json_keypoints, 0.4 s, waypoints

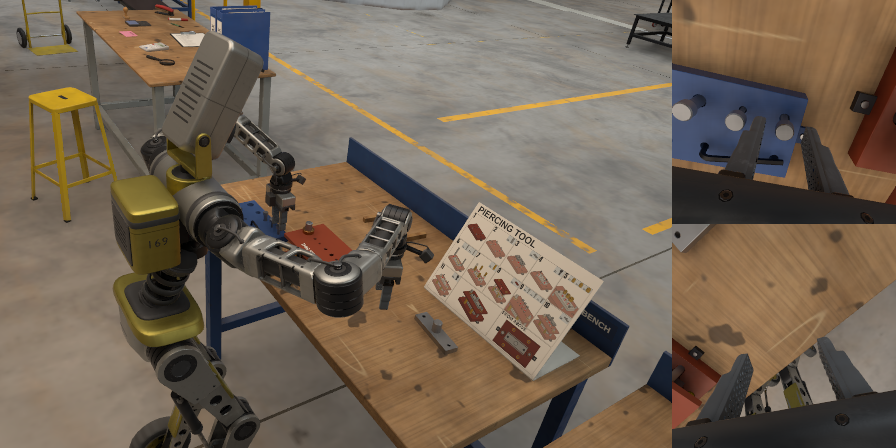R 374 -358 190, 0 0 -100, -50 -86 0, 64. L 407 204 65, 0 0 -100, -1 -100 0, 36. Base. Camera -392 -1165 1032, 51 69 -51, 83 -55 10
{"right": {"points": [373.8, -358.4, 309.8, 394.9, -322.1, 189.8, 352.8, -394.2, 189.7]}, "left": {"points": [406.1, 204.1, 185.1, 406.4, 175.9, 65.2, 407.0, 232.0, 65.1]}, "base": [0.0, 0.0, 0.000]}

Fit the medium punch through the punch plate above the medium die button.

{"right": {"points": [372.9, -358.5, 309.7, 394.7, -322.0, 190.0, 353.1, -394.4, 189.4]}, "left": {"points": [407.3, 204.5, 179.7, 406.9, 193.9, 59.7, 407.2, 214.0, 59.6]}, "base": [0.5, 0.0, 0.000]}
